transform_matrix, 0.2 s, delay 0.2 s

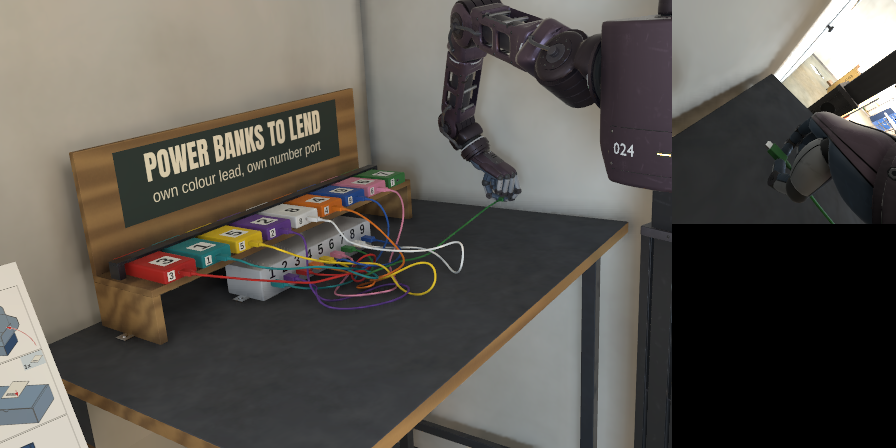R -111 -515 887, 0 0 -100, -36 93 0, 2, tips 17 28 90, 15 47 91, 5 38 53, -9 36 47, -18 35 43. Base. Camera 960 604 1322, -48 -83 -29, -85 52 -9
matrix: -0.935 -0.356 0.002 -0.111 -0.356 0.935 0.001 -0.515 -0.003 0.000 -1.000 0.887; gripper: 0.002; thumb: 0.017 0.028 0.090; index: 0.015 0.047 0.091; middle: 0.005 0.038 0.053; ring: -0.009 0.036 0.047; little: -0.018 0.035 0.043
base: 0.000 0.000 0.000

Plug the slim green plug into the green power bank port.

matrix: -0.795 -0.607 0.002 -0.080 -0.607 0.795 0.002 -0.517 -0.002 0.000 -1.000 0.901; gripper: 0.000; thumb: 0.017 0.039 0.086; index: 0.018 0.036 0.083; ring: -0.009 0.036 0.046; little: -0.018 0.034 0.044
